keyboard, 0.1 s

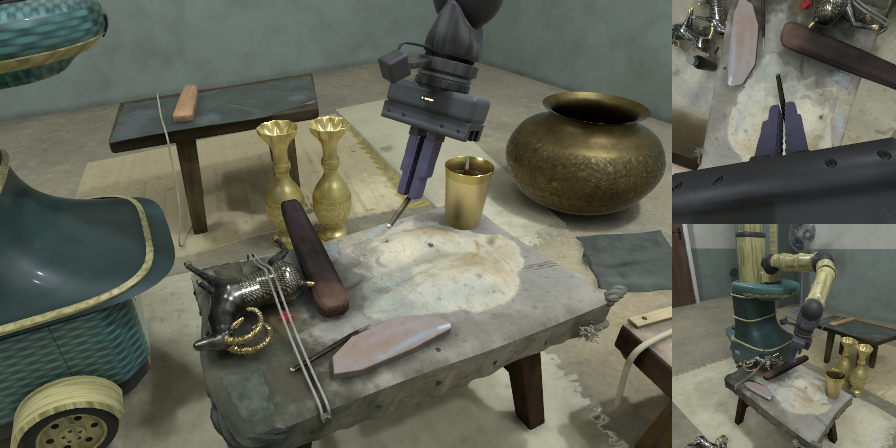R 85 278 513, -25 94 -22, -77 -6 64, 5. Camera 419, -2 54 84, 100 3 0

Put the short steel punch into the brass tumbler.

> d12 r6 w15 i3 q1 l2 z2
